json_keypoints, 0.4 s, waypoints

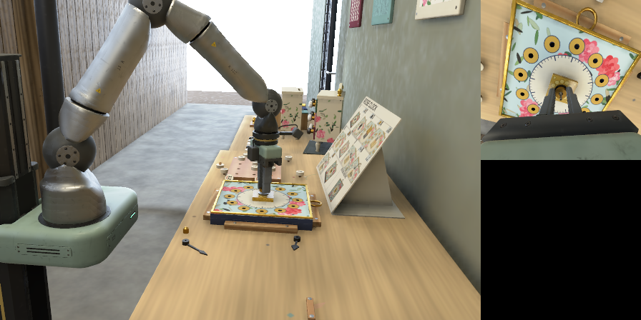R 490 167 63, 0 0 -100, 42 -91 0, 21. Base. Camera 519 -937 453, -8 96 -28, 100 9 3
{"arm": {"points": [489.2, 166.9, 183.5, 481.1, 186.1, 63.5, 498.4, 148.5, 63.5]}, "base": [0.0, 0.0, 0.000]}

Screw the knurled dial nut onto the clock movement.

{"arm": {"points": [487.5, 166.2, 182.5, 495.0, 182.7, 62.6, 480.8, 149.9, 62.5]}, "base": [0.0, 0.3, 0.000]}
